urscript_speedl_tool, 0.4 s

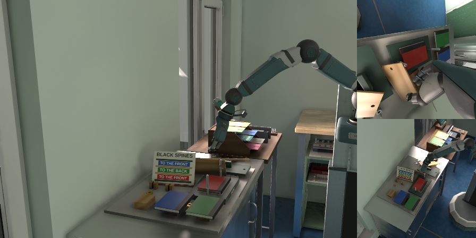R 146 489 1617, -35 73 59, -22 55 -81, 34, tips 15 22 124, 21 71 125, 4 71 125. Base. Camera 667, 0 22 97, 100 2 0

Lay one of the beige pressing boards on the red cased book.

speedl(in_tool([-0.035, 0.078, 0.078, -0.01, -0.01, -0.02]), a=5)
rq_move(165)
set_thumb([0.000, 0.000, 0.000])
set_index([0.000, 0.000, 0.000])
set_middle([0.000, 0.000, 0.000])
set_base([0.000, 0.000, 0.000])
